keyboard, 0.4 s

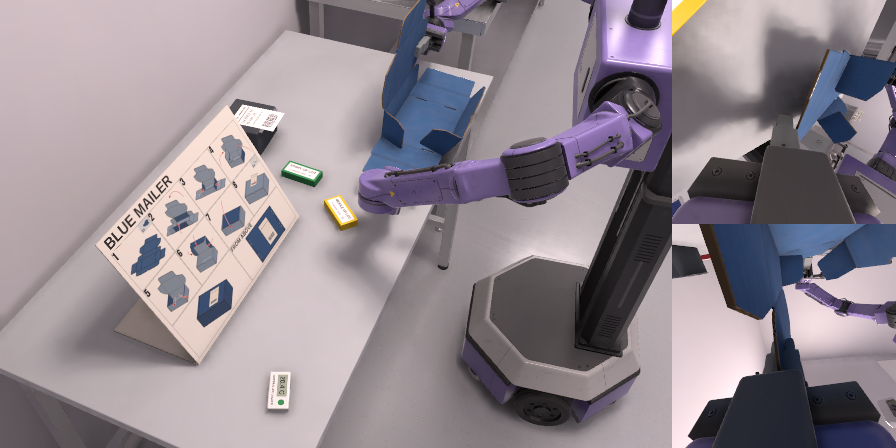R 196 898 1490, -40 -12 -91, 91 8 -41, 7. L 143 1017 1096, 31 64 71, 25 -77 59, 0. Base. Camera 1060, 0 72 70, 100 0 0

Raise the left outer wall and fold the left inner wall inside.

R> a28 f10 w2 i3 l2 x6 L> a14 r39 w35 k3 j1
